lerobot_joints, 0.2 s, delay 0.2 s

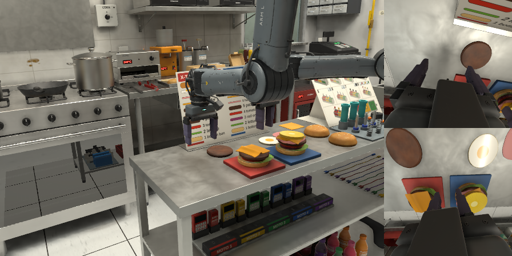R joints -2 1 -37 96 -8 -94 38, 334 -4 917, 0 0 -100, 13 -99 0, 38. L joints -1 0 -3 89 -14 -89 17, 423 210 884, 0 0 -100, 0 -100 0, 94. Torso joints 630. Base. Camera -453 735 1246, 83 -46 -30, -50 -87 -3
{"right_j1.pos": -2.0, "right_j2.pos": 1.0, "right_j3.pos": -37.3, "right_j4.pos": 96.0, "right_j5.pos": -7.9, "right_j6.pos": -93.6, "right_j7.pos": 37.7, "right_grip.pos": 41, "left_j1.pos": -0.8, "left_j2.pos": 0.4, "left_j3.pos": -3.0, "left_j4.pos": 89.4, "left_j5.pos": -14.1, "left_j6.pos": -88.5, "left_j7.pos": 17.1, "left_grip.pos": 100, "t1.pos": 630.1, "forward.pos": 0.0, "left.pos": 0.0, "turn_left.pos": 0.0}

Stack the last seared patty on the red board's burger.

{"right_j1.pos": -3.1, "right_j2.pos": 0.6, "right_j3.pos": -21.0, "right_j4.pos": 96.8, "right_j5.pos": -12.0, "right_j6.pos": -93.5, "right_j7.pos": 25.4, "right_grip.pos": 41, "left_j1.pos": 4.5, "left_j2.pos": -0.5, "left_j3.pos": -15.3, "left_j4.pos": 80.0, "left_j5.pos": -8.8, "left_j6.pos": -84.3, "left_j7.pos": 23.9, "left_grip.pos": 100, "t1.pos": 630.1, "forward.pos": 0.2, "left.pos": 0.1, "turn_left.pos": 0.0}
